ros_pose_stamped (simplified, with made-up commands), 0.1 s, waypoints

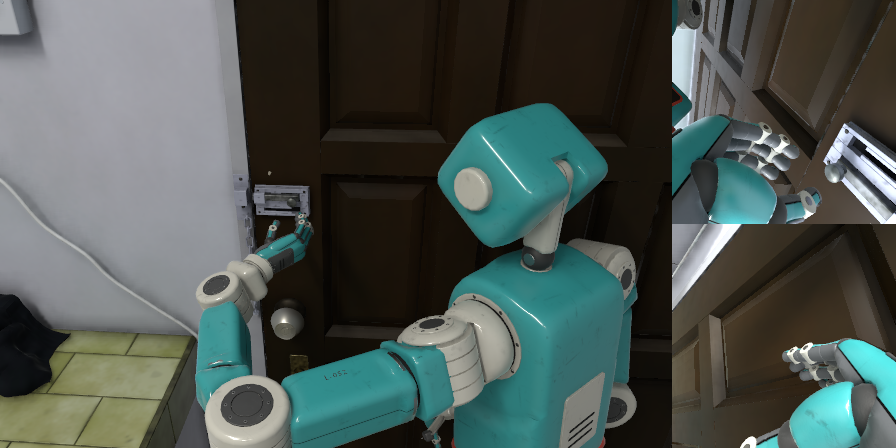R 207 -10 718, 0 0 -100, 100 0 0, 63, tips 10 -8 81, 14 69 82, 3 70 83, -8 70 80, -19 69 68. L 354 158 1128, 80 -51 31, 54 84 1, 21, tips 10 -15 82, 14 -47 83, 3 -46 83, -8 -47 80, -18 -48 72. Camera -279 529 1523, 71 -52 -47, -59 -81 -1
right_pose: {position: {x: 0.2074, y: -0.0105, z: 0.7182}, orientation: {x: -0.707, y: -0.707, z: 0.002, w: 0.000}}
right_gripper: {position: 0.0634}
right_thumb: {thumb_x: 0.0098, thumb_y: -0.0076, thumb_z: 0.0813}
right_index: {index_x: 0.0139, index_y: 0.0694, index_z: 0.0821}
right_middle: {middle_x: 0.0026, middle_y: 0.0698, middle_z: 0.0827}
right_ring: {ring_x: -0.0083, ring_y: 0.0701, ring_z: 0.0803}
right_little: {little_x: -0.0186, little_y: 0.0686, little_z: 0.0676}
left_pose: {position: {x: 0.3539, y: 0.1580, z: 1.1283}, orientation: {x: 0.169, y: 0.562, z: -0.224, w: 0.778}}
left_gripper: {position: 0.0214}
left_thumb: {thumb_x: 0.0099, thumb_y: -0.0152, thumb_z: 0.0819}
left_index: {index_x: 0.0141, index_y: -0.0468, index_z: 0.0829}
left_middle: {middle_x: 0.0026, middle_y: -0.0462, middle_z: 0.0827}
left_ring: {ring_x: -0.0082, ring_y: -0.0469, ring_z: 0.0802}
left_little: {little_x: -0.0181, little_y: -0.0483, little_z: 0.0718}

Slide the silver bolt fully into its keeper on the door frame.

right_pose: {position: {x: 0.2072, y: -0.0105, z: 0.7184}, orientation: {x: -0.707, y: -0.707, z: 0.001, w: 0.000}}
left_pose: {position: {x: 0.3557, y: 0.1566, z: 1.1310}, orientation: {x: 0.170, y: 0.562, z: -0.221, w: 0.779}}
left_gripper: {position: 0.0218}
left_thumb: {thumb_x: 0.0105, thumb_y: -0.0143, thumb_z: 0.0819}
left_index: {index_x: 0.0141, index_y: -0.0469, index_z: 0.0829}
left_middle: {middle_x: 0.0026, middle_y: -0.0464, middle_z: 0.0828}
left_ring: {ring_x: -0.0082, ring_y: -0.0470, ring_z: 0.0802}
left_little: {little_x: -0.0186, little_y: -0.0478, little_z: 0.0723}
